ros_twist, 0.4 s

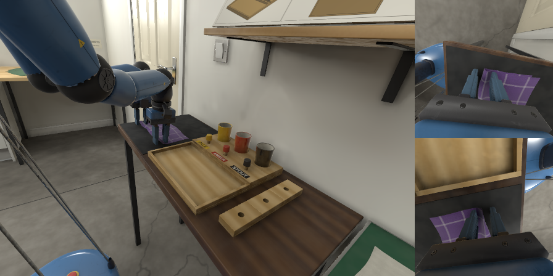R 464 120 18, -5 0 -100, -100 -1 5, 29. L 463 333 18, -6 0 -100, 100 1 -6, 29. Base. Camera 195 -521 359, 55 72 -43, 81 -58 8

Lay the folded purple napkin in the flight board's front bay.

right_twist: {linear: {x: 0.020, y: 0.001, z: -0.003}, angular: {x: 0.01, y: -0.01, z: 0.00}}
right_gripper: {position: 0.000}
left_twist: {linear: {x: 0.019, y: 0.001, z: -0.005}, angular: {x: 0.02, y: 0.00, z: 0.00}}
left_gripper: {position: 0.000}
cmd_vel: {linear: {x: -0.001, y: 0.000}, angular: {z: 0.001}}
